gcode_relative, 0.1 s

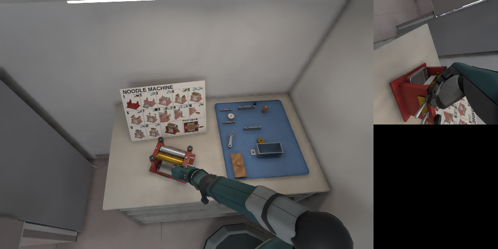R 571 67 134, 43 -40 -81, 68 73 0, 14, tips 15 26 124, 15 66 126, 7 43 74. Base. Camera 306 237 1012, 43 -31 -85, -58 -81 0

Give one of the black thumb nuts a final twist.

G91 G1 X0.0 Y0.0 Z0.0 A0.0 B0.0 C0.0 S0.0
M100 (thumb) 1.0 12.1 -4.2
M100 (index) 1.8 -11.1 -5.2
M100 (middle) 0.0 0.0 -1.0
